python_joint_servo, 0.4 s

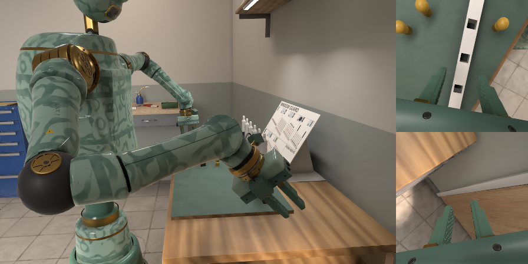R joints 19 58 -20 110 -160 71 121, 524 -388 168, 68 1 -73, 70 -32 65, 28. L joints -25 102 -12 105 121 -47 -58, 326 468 91, 8 -24 -97, -96 -28 -1, 49. Torso joints 411. Base. Camera 319 -891 455, 4 97 -23, 100 -5 -3
right.servo_j([0.339, 1.021, -0.354, 1.926, -2.796, 1.240, 2.111])
right.gripper.move(0.028)
left.servo_j([-0.440, 1.773, -0.208, 1.825, 2.111, -0.823, -1.020])
left.gripper.move(0.049)
torso.move(0.411)
base.move(0.000, 0.000, 0.000)

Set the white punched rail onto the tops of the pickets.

right.servo_j([0.340, 1.021, -0.354, 1.927, -2.798, 1.241, 2.112])
left.servo_j([-0.476, 1.753, -0.179, 1.803, 2.103, -0.836, -1.018])
